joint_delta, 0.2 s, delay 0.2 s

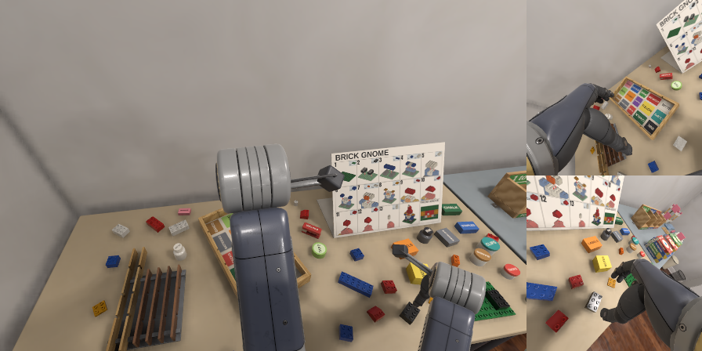R joints 46 -1 -5 111 -10 -74 18, 347 -461 123, 1 1 -100, 53 -85 0, 65, tips 15 7 124, 24 87 125, 6 86 125, -10 41 66, -22 39 59. L joints -82 65 46 103 -67 -98 -1, 425 -49 381, 0 0 -100, -100 0 0, 96, tips 15 12 123, 21 -106 124, 4 -106 125, -13 -107 122, -28 -104 102. Torso joints 650. Base. Camera 116 -15 761, 75 -12 -65, -15 -99 0

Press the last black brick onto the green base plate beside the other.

R501490501510494499493500t500501500i500500500m500500500r500500500l500500500 B500500500
